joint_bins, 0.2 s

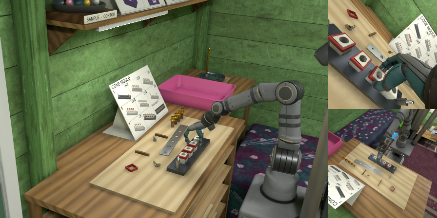R joints -96 -8 -112 122 10 21 -27, 471 -83 67, -1 1 -100, 100 2 -1, 38, tips 13 12 105, 18 63 105, 4 62 105. Torso joints 425. Base. Camera -1 1325 854, 38 -84 -39, -90 -43 5

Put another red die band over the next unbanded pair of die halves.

133 131 132 126 132 132 125 133 128 126 128 128 131 128 128 131 128 128 128 128 128
